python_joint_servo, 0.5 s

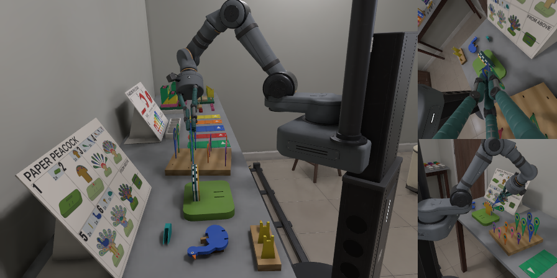R joints -14 -5 26 108 15 87 17, 396 298 211, -49 49 -72, 71 71 0, 8. Torso joints 723. Base. Camera -268 940 476, 64 -70 -32, -75 -66 -4
arm.servo_j([-0.251, -0.083, 0.460, 1.893, 0.267, 1.517, 0.292])
arm.gripper.move(0.008)
torso.move(0.723)
base.move(0.000, 0.000, 0.000)

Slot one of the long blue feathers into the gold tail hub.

arm.servo_j([-0.259, -0.082, 0.464, 1.905, 0.281, 1.496, 0.292])
arm.gripper.move(0.005)
